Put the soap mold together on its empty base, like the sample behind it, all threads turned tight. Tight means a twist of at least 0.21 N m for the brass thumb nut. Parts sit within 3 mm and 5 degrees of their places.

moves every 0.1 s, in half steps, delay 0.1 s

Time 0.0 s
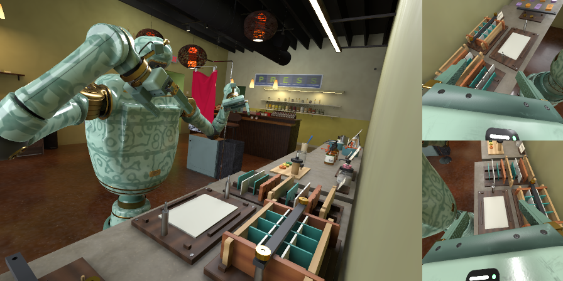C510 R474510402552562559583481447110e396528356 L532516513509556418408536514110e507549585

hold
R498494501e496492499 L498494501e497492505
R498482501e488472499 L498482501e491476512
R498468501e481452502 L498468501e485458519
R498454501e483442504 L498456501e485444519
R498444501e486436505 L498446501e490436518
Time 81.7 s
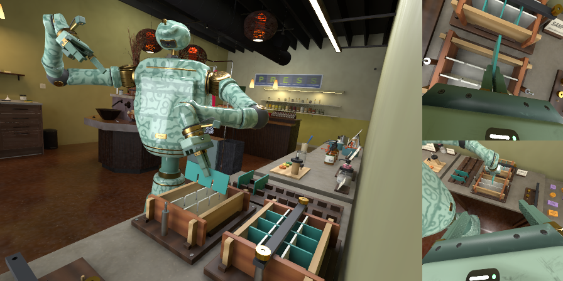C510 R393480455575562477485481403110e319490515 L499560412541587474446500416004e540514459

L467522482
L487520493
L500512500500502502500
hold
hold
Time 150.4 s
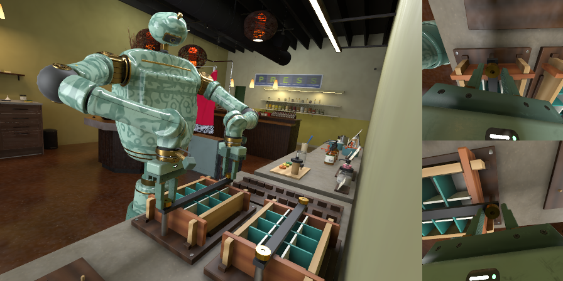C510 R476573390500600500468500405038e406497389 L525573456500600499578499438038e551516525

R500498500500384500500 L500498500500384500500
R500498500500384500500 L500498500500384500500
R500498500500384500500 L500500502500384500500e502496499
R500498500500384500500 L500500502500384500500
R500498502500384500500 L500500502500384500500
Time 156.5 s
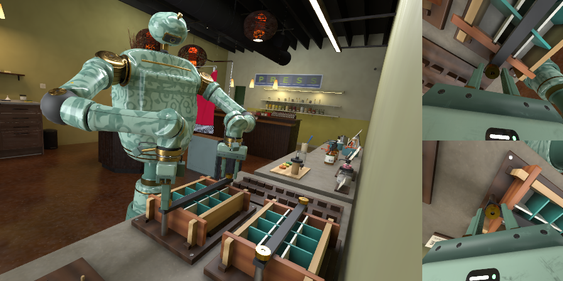C510 R476573389501600500469500595038e403512394 L525573456499600499400499503038e548521525

R500498500500386500500 L500498500500384500500
R500498500500386500500 L500500500500384500500
R500500502500386500500 L500500502500386498500
R500498500500384500500 L500500502500384500500
R500498500500384500500 L500498500500384500500
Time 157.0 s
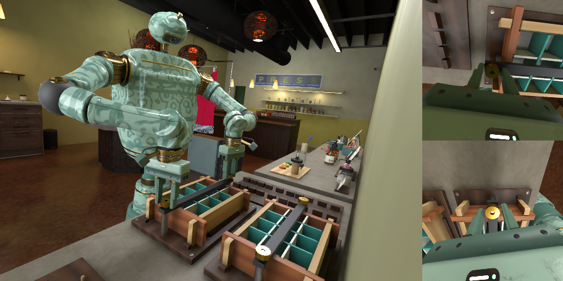C510 R476573390500600500402500521038e404506391 L525573456500600499447499415038e549519525

R500498500500384500500 L500498500500384500500e502496499
R500500500500384500500 L498500500500384500500
R498498500500384498500 L498500501500384500500
R500498502500386498500 L500498502500386500500
R500498502500386500500 L500498502500386500500
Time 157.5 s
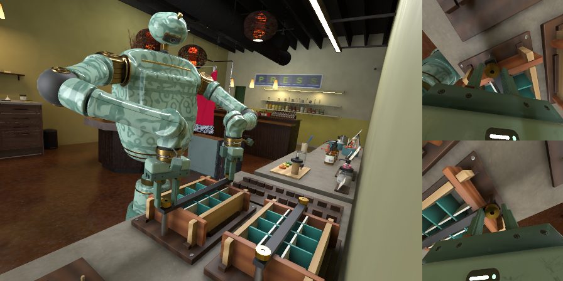C510 R476573389501600500425501433038e405501390 L525573456500600499538499408038e549518525

R500498502500384500500 L500498500500384500500
R500500500500384500500 L500500500500382500500
R500500500500384500500 L500500500500384500500e502496500
R500498500500384500500 L500500502500384500500
R500498500500384500500 L500500502500384502500
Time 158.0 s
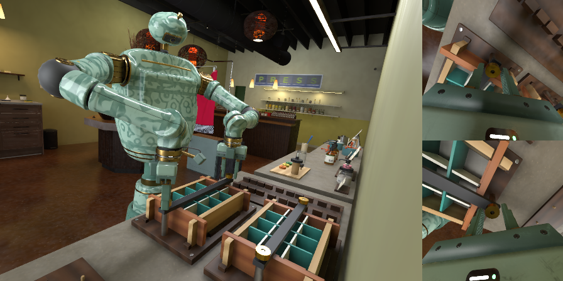C510 R476573389500600500520500402038e407496388 L525573456500600499599500486038e551515524

R500500502500384500500 L500498502500384500500
R500498502500384500500 L500498500500384500500
R500498500500384500500 L500498500500384500500
R500498500500386500500 L500500500500384500500
R500498500500386500500 L500500502500386500500e502496500
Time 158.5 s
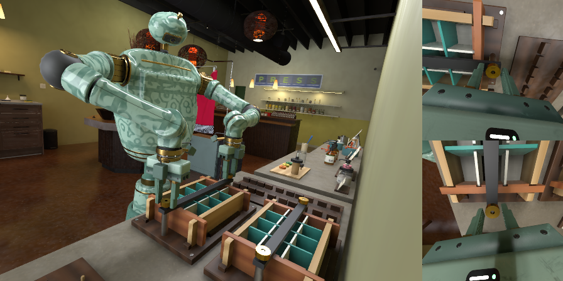C510 R476573389500600500595500468038e409491388 L525573456500600499561501579038e552512523

R500500502500392500500 L500498502498392500500
R500500502500430500500 L500498502498430500500
hold
R498498500500496500500
hold
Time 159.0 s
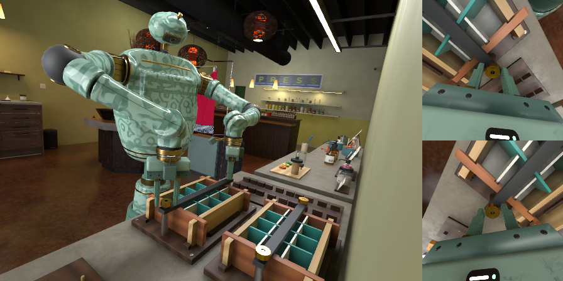C510 R476573390501600500596499529038e410488387 L525573456500600499504501600038e552511524

hold
hold
hold
R500500502500500500462 L500500500500500500462
hold
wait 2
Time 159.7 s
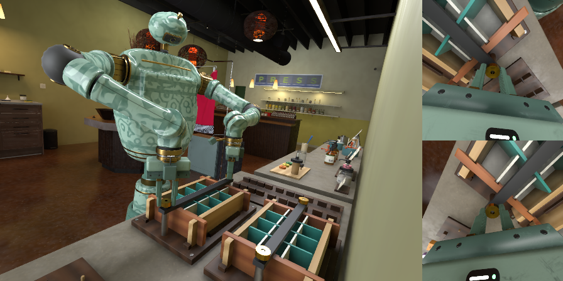C510 R476573390501600500596499529027e410488387 L525573456500600499504501600029e552511524

R498500500500526500500 L498500500500524500500
R498500500500570500500 L498500500500568500500
R498500500500602500500 L498500500500602500500
R498500500500614500500 L498500500500614500500
R498500500500614500500 L498500500500616500500e495514503
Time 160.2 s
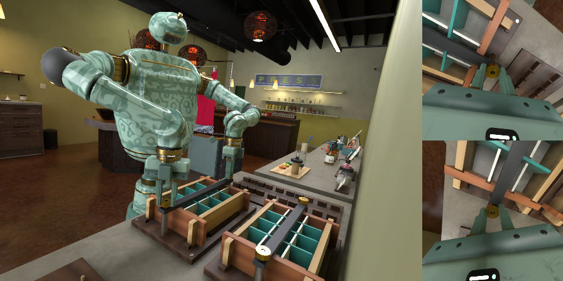C510 R476573390501600500597499477027e409490388 L525573456500600499553501584029e552512524

R500500500500616500500 L498500500500616500500
R498500500500616500500 L498500500500616500500
R498500500500616498500 L498500500500616500500
R498500500500616498500 L498500500500616500500
R498500500500616500500 L498500500500616498500e493514503
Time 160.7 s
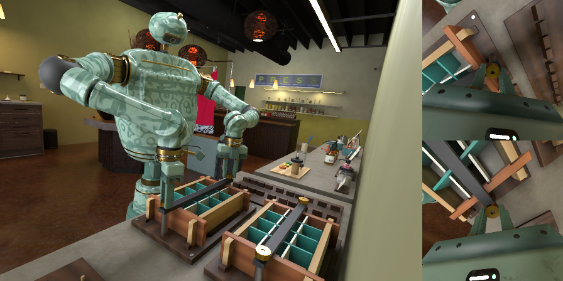C510 R476573390500600500539500408027e407494388 L525573456499600499600501506029e551514524

R498500500500616500500 L500500500500616498500
R498500500500616498500 L500500500500616500500
R498500500500616500500 L498500500500616500500
R498500500500614500500 L498500500500616500500
R498500500500616500500 L498500500500616500500
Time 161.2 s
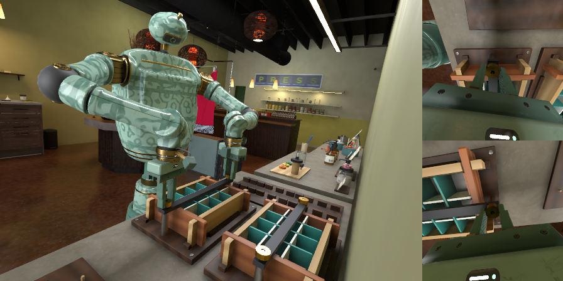C510 R476573390500600500432500426027e405501389 L525573456499600499547500412029e550517525

R498500500500616500500 L498500500498616500500e493514503
R498500500500616500500 L498500500498614500500
R498500500500616500500 L498498500500616500500
R498500500500616500500 L498498500500616500500
R498500500500616500500 L499498498498616500500
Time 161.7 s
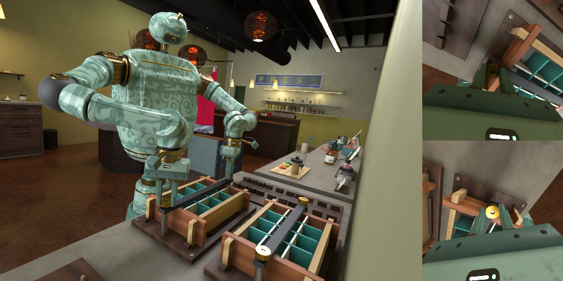C510 R476573390500600500402500522027e404506391 L525573456499600499447499415029e549519525

R498500500500616500500 L499498498498616500500e493512504
R498500500500616500500 L499498498500616500500
R498500500500616500500 L499498498500616500500
R498500500500614500500 L499498498498616500500
R498500501500616500500 L499498498498616500500
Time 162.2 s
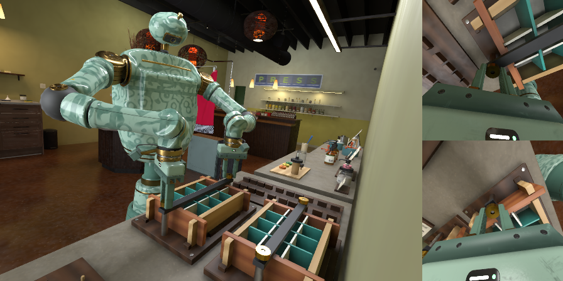C510 R476573390500600500460500592027e403511393 L525573456500600500400500492029e547521525

R498500501500616500500 L499498498500616500500e491514502
R498500501500590500500 L499498498500592500500
R498500501500546500500 L499498498500546500500
hold
hold
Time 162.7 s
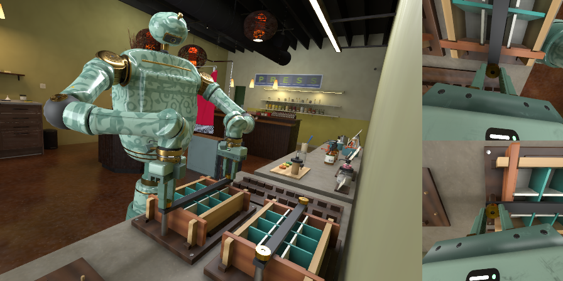C510 R476573389501600500540500591027e403517396 L525573456500600499427500568029e546523526

hold
R498500501500498500511 L499498498498500501510
L499498498498500501509
L498500500500498500500
hold
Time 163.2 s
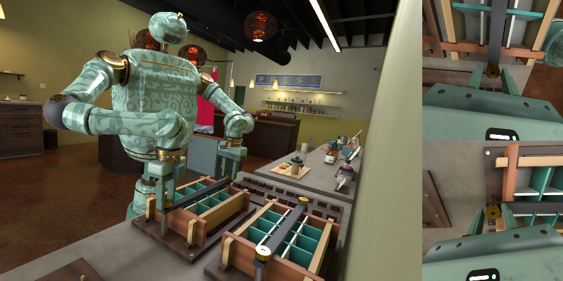C510 R476573389501600500541500591038e403517396 L525573456499600499428501569039e546524526

R500500502500474500500 L500500502500474500500
R500498500500430500500 L500498500500430500500
R500498500500396500500 L500498500500398500500
R500498500500386500500 L500498500500386500500
R500500500500384500500 L500500502500384500500
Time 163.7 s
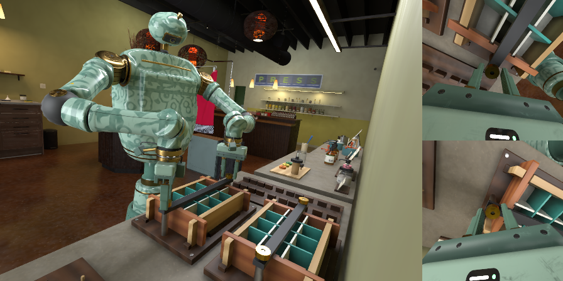C510 R476573390500600500489500599038e403514395 L525573456500600499403500523038e547522525

R500498500500384500500 L500500502500384500500
R500498502500384500500 L500498500500384500500e502496500
R500498500500384498500 L500498500500384500500
R500500500500386498500 L500500502500384500500
R500500500500386500500 L500500502500384500500
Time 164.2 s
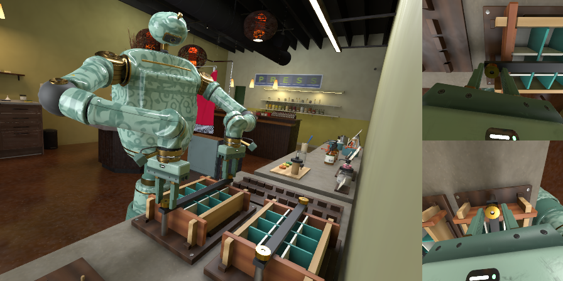C510 R476573389501600500408501540038e404507392 L525573456500600499431499427038e548520525

R500498502500384500500 L500498500500384500500
R500498502500384500500 L500498500500384500500
R498498500500384500500 L500500502500384500500e502496499
R500498500500384500500 L498500501500384500500
R500498500500386500500 L500498500500386500500
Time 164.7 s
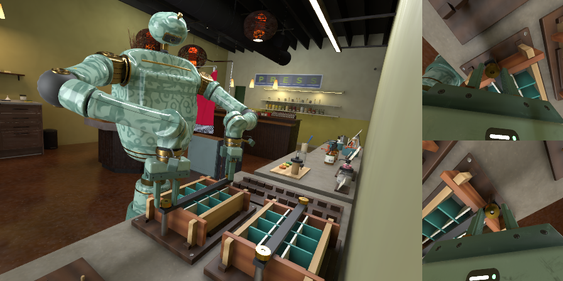C510 R476573389500600500426500433038e405500389 L525574456500600499539499408038e549518525

R500498500500386498500 L500498500500386500500
R500500500500384498500 L500500502500384500500
R500500500500384500500 L500500502500384500500
R500498502498384500500 L500498500500384500500e502496499
R500498502500384500500 L500498500500384500500
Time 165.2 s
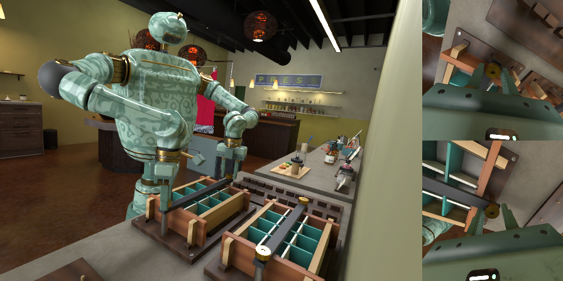C510 R476573390501600500520500402038e407495388 L525573456500600499599500487038e551515524

R500498500500384500500 L498500501500384500500
R500498500500384500500 L500500502500384500500
R500500502500384500500 L500498500500384500500
R500498502500384500500 L500498500500384500500
R500498500500386500500 L500498500498384500500e501496502
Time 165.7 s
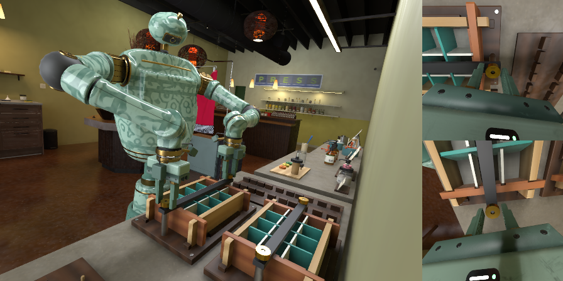C510 R476573390501600500591499459038e408491388 L525573456500600500569500573038e552513523

R500498500500386500500 L500500502498384500500
R500498500500408500500 L500500502500410500500
R498500501500452500500 L500500502500454500500
L500498500
hold
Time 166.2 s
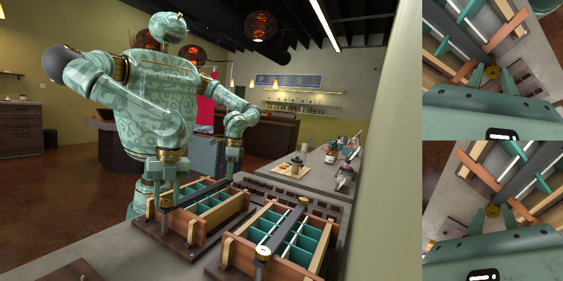C510 R476573390501600500595499531038e410488388 L525574456500600499503501600038e552512523

hold
hold
R500500500500500500462 L500500500500500500462
hold
hold
hold
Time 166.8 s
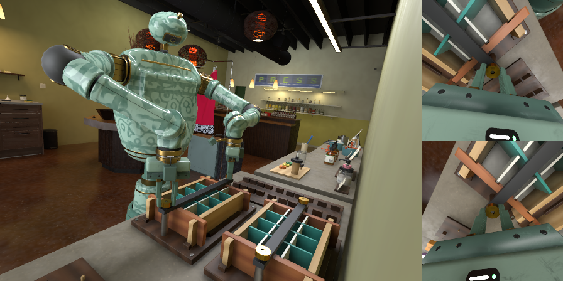C510 R476573390501600500595499531027e410488388 L525573456500600499503501600029e552512523

R498498500500508500500 L498498500500508500500
R498500500500548500500 L498498500500546500500
R498500500500590500500 L498498500500588500500
R498500501500610500500 L498500500500612500500
R498500501500616500500 L498500500500616500500
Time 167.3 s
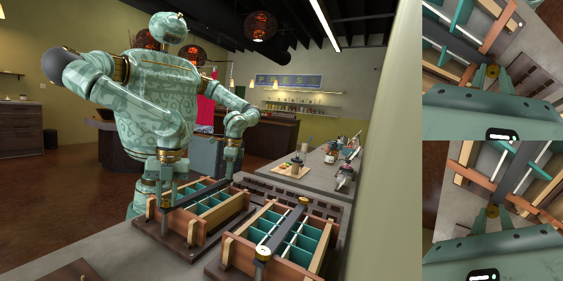C510 R476573389501600500600499499027e409489388 L525573456500600499534501594029e552512523

R500500502500616500500 L498498500500616500500
R500500500502616500500 L498498500500616500500e495514503
R500500500502616500500 L498498500500616500500
R500500500500614500500 L498498500500616500500
R498500500500614500500 L498498500500616500500
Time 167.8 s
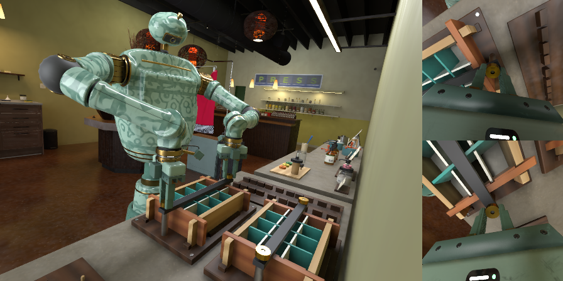C510 R476573390501600500540500408027e407495388 L525574456500600499600500507029e551515524

R500500500500616500500 L498498500500616500500
R500500500500616500500 L498498500500616500500
R500500500500616498500 L498498500500616500500e493514503
R500500500500616498500 L498498500500616500500
R498500500500616498500e495514503 L498498500500616500500
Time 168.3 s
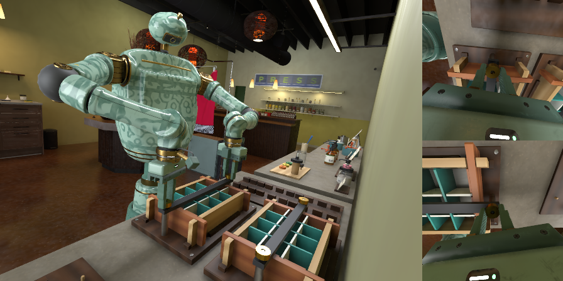C510 R476573390500600500450500413027e406499389 L525574456500600499565499424029e550517525

R498500500500616498500 L498498500500616500500
R498500500500616498500 L500498500500618500500
R498500500500616500500 L500498500500616500500
R498500500500616500500 L500498500500616498500
R498500500500616500500 L498498500500616498500
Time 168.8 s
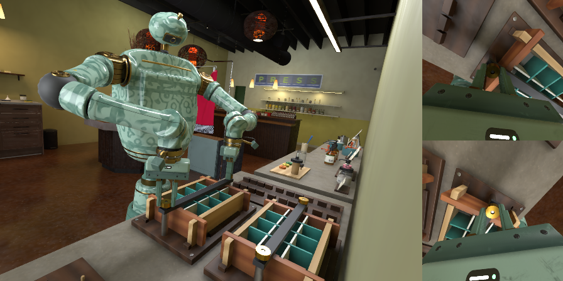C510 R476573390500600500400500500027e405504390 L525574456499600499466499406029e549519525

R498500500500616500500 L499498498500616500500e491512502
R498500500500616500500 L499498498500616500500
R498500500500614500500 L499498498498616500500
R498500500500614500500 L499498498498614500500
R498500500500616500500 L498498500500614500500
